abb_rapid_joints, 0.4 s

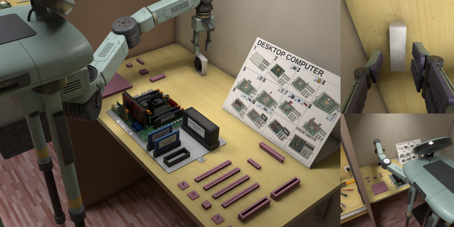R joints -39 104 84 48 84 103 92, 870 160 968, 0 0 -100, -97 23 0, 41. Torso joints 619. Base. Camera -156 -1000 1761, 48 65 -60, 80 -59 0
MoveAbsJ [-38.7,103.7,84.0,47.9,83.5,103.5,92.4], vmax, fine, tool0;
g_MoveTo 41.2;
Set_torso [619.2];
Set_base [0.0,0.0,0.0];

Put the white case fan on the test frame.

MoveAbsJ [-40.7,100.8,85.0,52.5,84.4,100.4,90.3], vmax, fine, tool0;
